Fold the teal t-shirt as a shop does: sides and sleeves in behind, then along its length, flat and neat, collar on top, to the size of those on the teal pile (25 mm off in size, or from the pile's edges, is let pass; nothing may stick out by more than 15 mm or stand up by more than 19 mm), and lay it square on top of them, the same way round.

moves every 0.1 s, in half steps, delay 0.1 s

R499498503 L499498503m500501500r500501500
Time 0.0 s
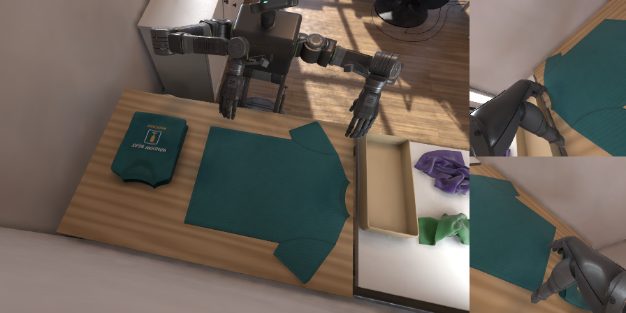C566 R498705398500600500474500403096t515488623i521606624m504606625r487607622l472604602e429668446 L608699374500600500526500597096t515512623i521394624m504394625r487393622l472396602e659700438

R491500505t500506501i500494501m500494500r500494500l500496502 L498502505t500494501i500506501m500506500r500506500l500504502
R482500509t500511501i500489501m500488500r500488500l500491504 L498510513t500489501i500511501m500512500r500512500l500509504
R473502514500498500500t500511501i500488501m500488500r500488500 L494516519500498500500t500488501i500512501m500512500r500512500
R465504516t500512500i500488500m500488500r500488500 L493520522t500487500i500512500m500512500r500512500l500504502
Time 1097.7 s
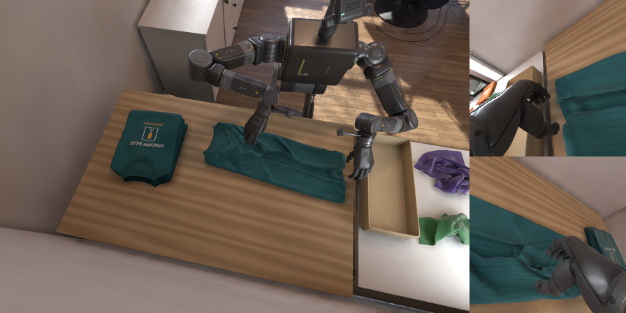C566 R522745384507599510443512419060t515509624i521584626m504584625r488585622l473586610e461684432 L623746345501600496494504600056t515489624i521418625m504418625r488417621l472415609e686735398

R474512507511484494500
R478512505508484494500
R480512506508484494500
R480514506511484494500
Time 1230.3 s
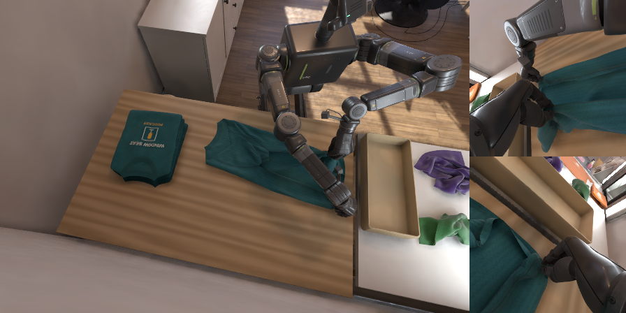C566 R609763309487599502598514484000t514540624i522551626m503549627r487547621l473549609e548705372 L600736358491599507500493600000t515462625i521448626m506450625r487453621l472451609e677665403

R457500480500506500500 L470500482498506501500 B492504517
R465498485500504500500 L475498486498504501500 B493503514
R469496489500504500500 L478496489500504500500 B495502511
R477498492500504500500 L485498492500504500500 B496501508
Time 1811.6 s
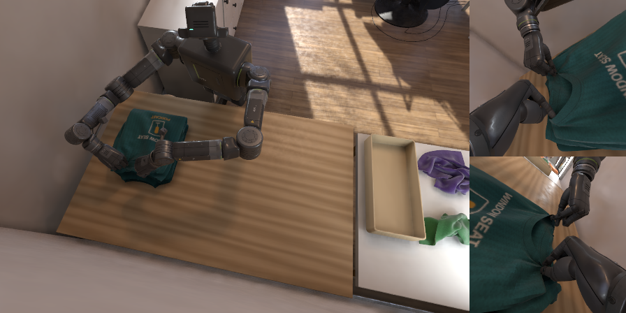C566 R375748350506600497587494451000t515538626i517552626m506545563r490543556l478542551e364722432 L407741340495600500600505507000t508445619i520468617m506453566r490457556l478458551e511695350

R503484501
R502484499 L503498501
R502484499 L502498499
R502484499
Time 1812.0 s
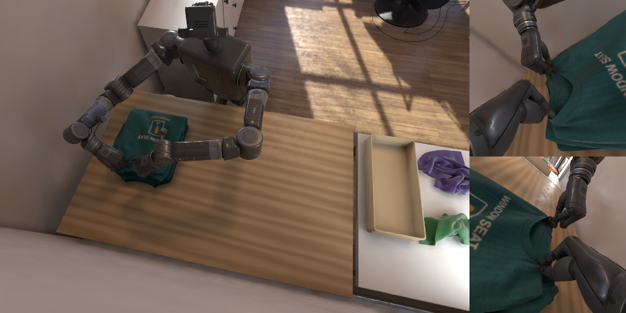C566 R375745349506600497587494451000t515538626i517552626m506545563r490543556l478542551e364721432 L407741340495600499600505507000t508445619i520468617m506453566r490457556l478458551e512695350

R502488499 L502498499
R501490497 L502496499
R500490496 L501496497
R499490494 L500498496
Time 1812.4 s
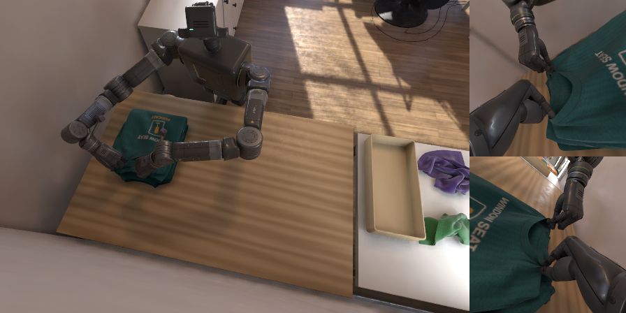C566 R375743348506600497587493451000t515538626i517552626m506545563r490543556l478542551e365719431 L407741340495600500600505507000t508445619i520468617m506453566r490457556l478458551e511696350

R498490492 L500498496
R498492492 L501498497
R500494496 L502498499
hold
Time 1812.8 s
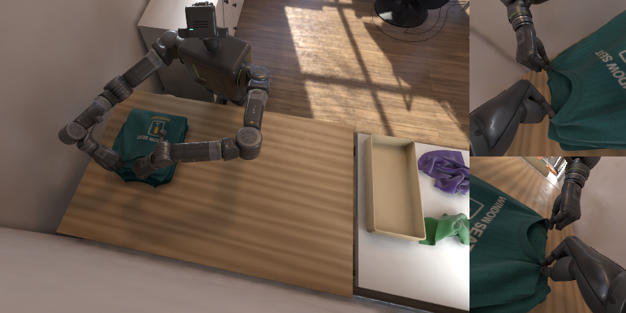C566 R374742346506600497587494451000t515538626i517552626m506545563r490543556l478542551e366717428 L407741339495600500600505507000t508445619i520468617m506453566r490457556l478458551e511696350

hold
hold
hold
hold
hold
hold
hold
hold
hold
hold
hold
hold
hold
hold
hold
hold
hold
Li503515489
hold
hold
hold
hold
hold
hold
hold
hold
hold
hold
hold
hold
hold
hold
hold
hold
hold
hold
hold
hold
hold
hold
Li504516488
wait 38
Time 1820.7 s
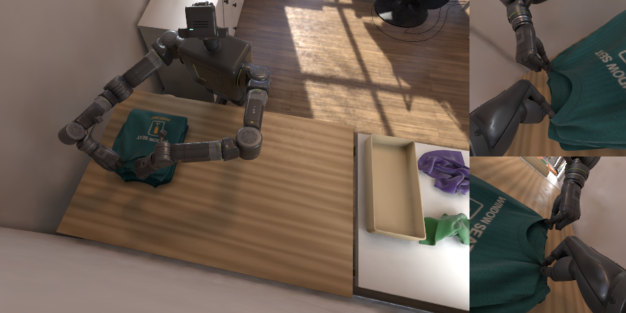C566 R374742346506600497587494451000t515538626i517552626m506545563r490543556l478542551e366717428 L407741339495600500600505507000t508445619i520468617m506453566r490457556l478458551e511696350

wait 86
Li503515489
hold
hold
hold
hold
hold
hold
hold
hold
hold
hold
hold
hold
hold
hold
hold
hold
hold
hold
hold
Li504516488
hold
hold
hold
hold
hold
hold
hold
hold
hold
hold
L501496502
L499486503
L499476503
L500472504
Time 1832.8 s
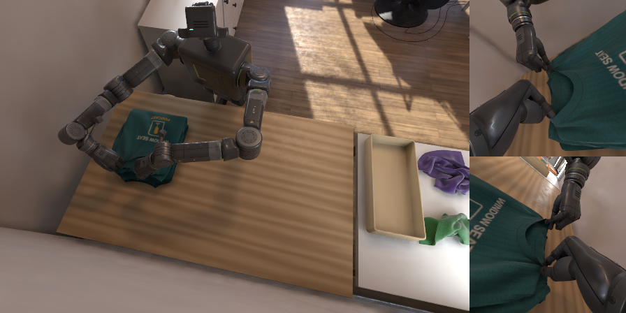C566 R374742346506600497587494451000t515538626i517552626m506545563r490543556l478542551e366717428 L407740339495600500600505507000t508445619i520467618m506453566r490457556l478458551e511696350

L503474505
L509478509
L515484510
L513490507
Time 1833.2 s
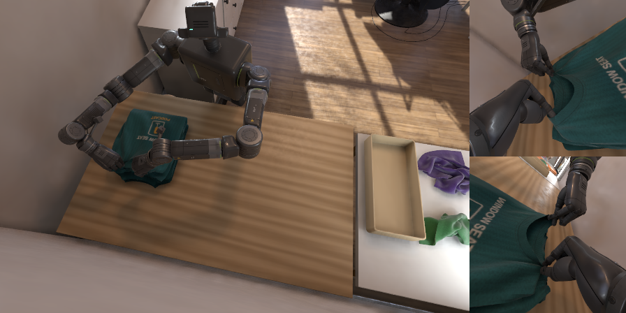C566 R374742346506600497587494451000t515538626i517552626m506545563r490543556l478542551e366717428 L407735340495600500600505507000t508445619i520468617m506453566r490457556l478458551e511693350

hold
hold
hold
hold
hold
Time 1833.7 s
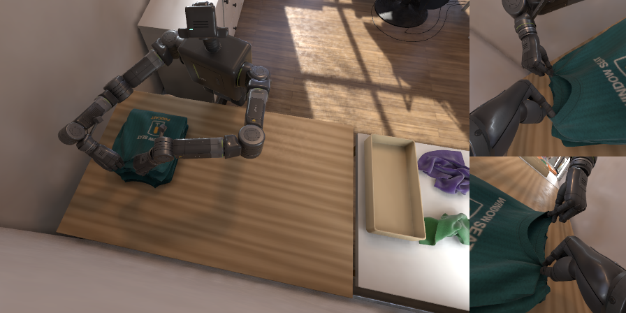C566 R374742346506600497587494451000t515538626i517552626m506545563r490543556l478542551e366717428 L409734340495600500600505507000t508445619i520468617m506453566r490457556l478458551e513693350

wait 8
Lm500501499
Lt509490495i501504497m500501500r500501502l500501501
Lt507512503i497481506m500503505r500502507l500501503
Lt504526505i495466508m500502504r500502506l501503506
Lt504528505i496470507m500503506l501502507
Li496473506m500501505r500500502
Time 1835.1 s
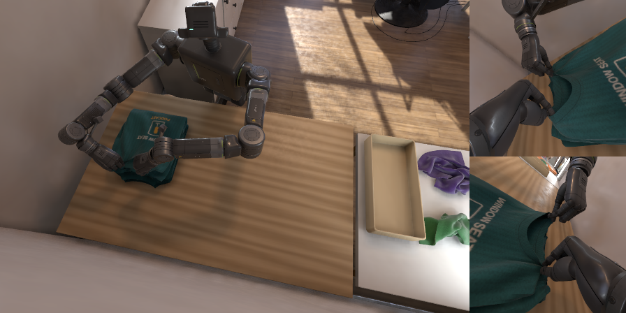C566 R374742346506600497587494451000t515538626i517552626m506545563r490543556l478542551e366717428 L408734340495600500600505507000t508451619i519459619m506456570r490459561l478460554e513693350

Lt505512502i499488501r500500502
Li499495500r500500502
Lr500500502
Lr500500502
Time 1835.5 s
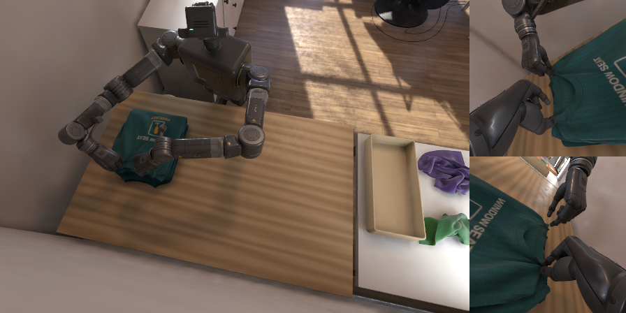C566 R374742346506600497587494451000t515538626i517552626m506545563r490543556l478542551e366717428 L409734340495600500600505507016t514475624i515432625m506456575r490459564l479461559e513693350

hold
L502498504
L504498503e498494501
L504498503
L504498503
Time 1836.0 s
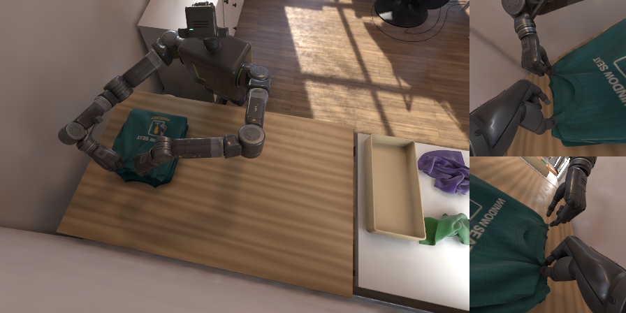C566 R374741346506600497587494451000t515538626i517552626m506545563r490543556l478542551e366717428 L409734340495600499600505507017t515475624i515431625m506456575r490459566l479461559e513692350

L505500504
hold
L504500503
hold
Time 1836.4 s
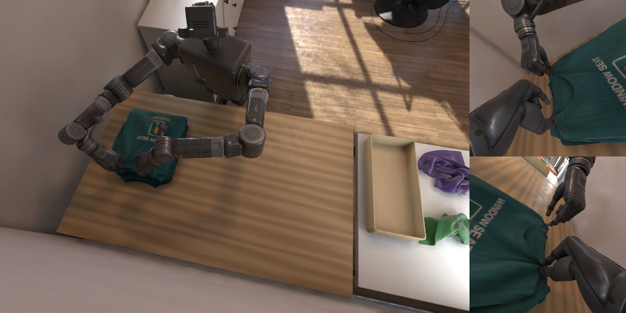C566 R374742346506600497587494451000t515538626i517552626m506545563r490543556l478542551e367717428 L409735341495600499600505507017t515475624i515431625m506456575r490459566l479461559e513692350

L504498503
L504498503
hold
hold
hold
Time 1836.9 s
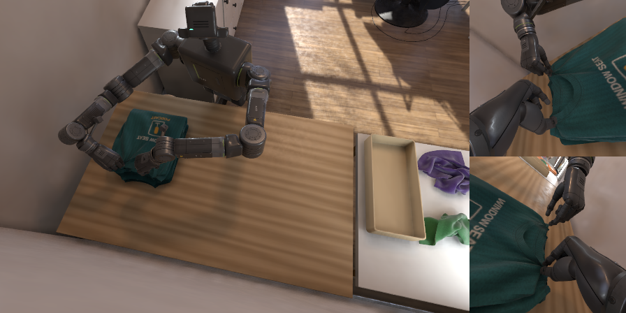C566 R374742346506600497587494451000t515538626i517552626m506545563r490543556l478542551e367717428 L410735341495600500600505507017t515475624i515431625m506456575r490459566l479461559e514692350

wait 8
L502502499
L504508495
L505512493
L504514491
L503516494
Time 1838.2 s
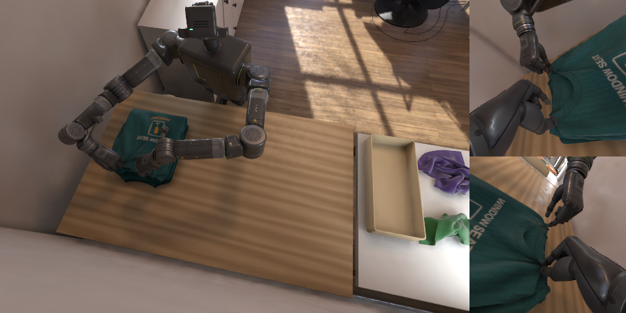C566 R374742346506600497587494451000t515538626i517552626m506545563r490543556l478542551e367717428 L410737339495600500600505507017t515475624i515431625m506456575r490459566l479461559e514694350

L502518495
L501520497
L500520500
L501518502
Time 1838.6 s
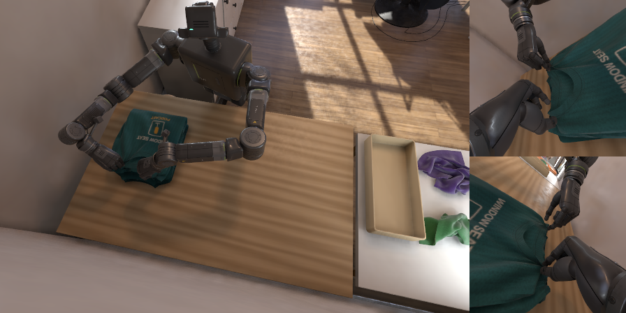C566 R374742346506600497587494451000t515538626i517552626m506545563r490543556l478542551e367717428 L410741338495600500600505507017t515475624i515431625m506456575r490459566l479461559e514696349

L501518502
L503516501
L503512501
hold
